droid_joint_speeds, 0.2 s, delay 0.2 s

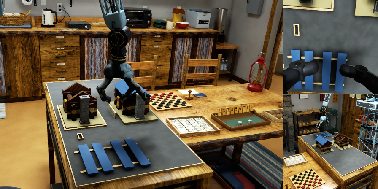R joints 36 62 4 102 -2 19 -32, 597 -320 1072, 0 7 -100, 100 1 0, 38, tips 0 -35 161, 30 122 159, 0 26 158, -30 122 159. Torso joints 938. Camera 226 -1469 1564, 37 86 -36, 93 -37 7

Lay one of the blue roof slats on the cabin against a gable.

[-0.01, 0.29, -0.05, -0.37, -0.03, 0.07, 0.00, 0.84, 0.000, 0.012, -0.005, 0.000, -0.015, 0.013, 0.000, -0.021, -0.009, 0.000, -0.011, 0.010, 0.000]
